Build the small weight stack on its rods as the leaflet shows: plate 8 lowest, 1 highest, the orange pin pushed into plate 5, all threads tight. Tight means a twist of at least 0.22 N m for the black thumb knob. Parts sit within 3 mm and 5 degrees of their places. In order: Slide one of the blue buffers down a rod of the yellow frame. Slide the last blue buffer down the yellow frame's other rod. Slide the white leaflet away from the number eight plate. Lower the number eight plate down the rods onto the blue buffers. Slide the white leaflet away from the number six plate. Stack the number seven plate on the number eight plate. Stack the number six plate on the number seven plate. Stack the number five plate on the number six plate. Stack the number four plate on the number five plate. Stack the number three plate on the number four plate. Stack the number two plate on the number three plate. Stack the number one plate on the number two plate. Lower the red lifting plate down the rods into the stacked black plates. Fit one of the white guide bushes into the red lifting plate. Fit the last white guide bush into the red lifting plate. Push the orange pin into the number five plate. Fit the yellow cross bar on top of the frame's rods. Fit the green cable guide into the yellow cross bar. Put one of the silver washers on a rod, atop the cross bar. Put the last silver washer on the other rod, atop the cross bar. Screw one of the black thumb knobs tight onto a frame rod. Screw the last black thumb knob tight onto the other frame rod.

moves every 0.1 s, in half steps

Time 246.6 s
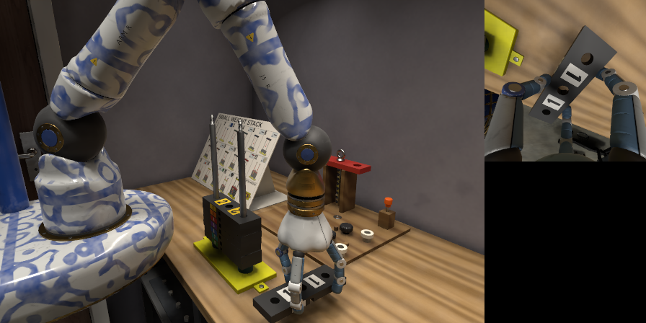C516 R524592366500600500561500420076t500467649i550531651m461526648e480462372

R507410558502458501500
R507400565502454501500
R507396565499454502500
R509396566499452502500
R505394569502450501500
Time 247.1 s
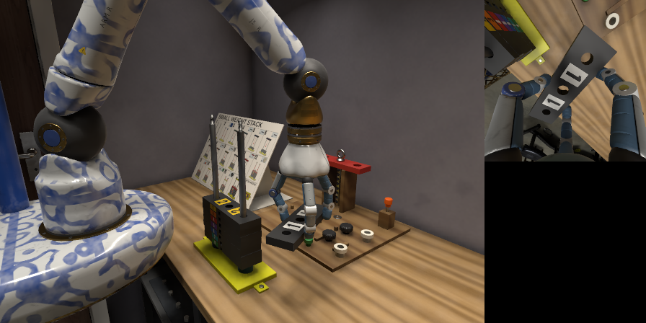C516 R526566383500600500588500453076t500467649i550531651m461526648e466451378

R496396568502450501500
R486396566502448501500
R477398565502448501500
R466402564502448501500
R455402562500448500500
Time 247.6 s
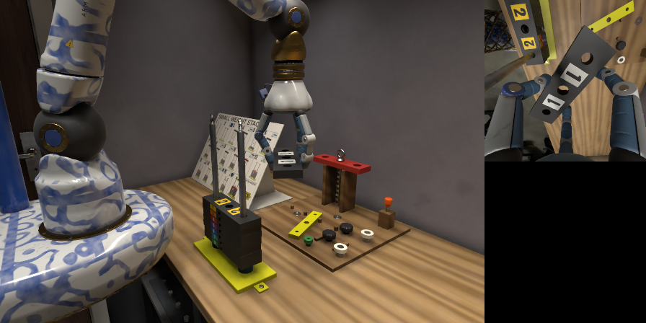C516 R519540400500600500600500499076t500467649i550530651m461526648e449444382

R445408560500450500500
R437412558501450503500
R433420553501452503500
R431426547502456501500
R439438538502462501500
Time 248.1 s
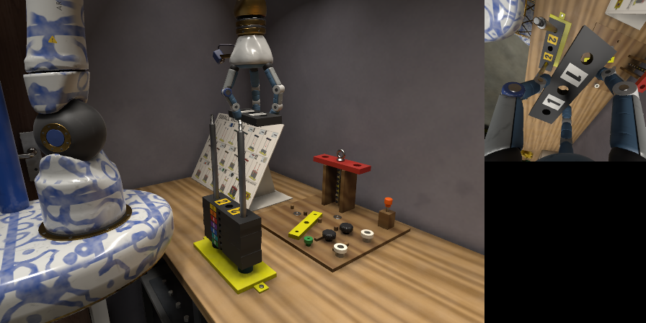C516 R502520414501600500591499541076t500467649i550530651m461526648e430440385

R452450529501470503500
R469464521501480503500
R482476515500488500500
R491486506500494500500
hold
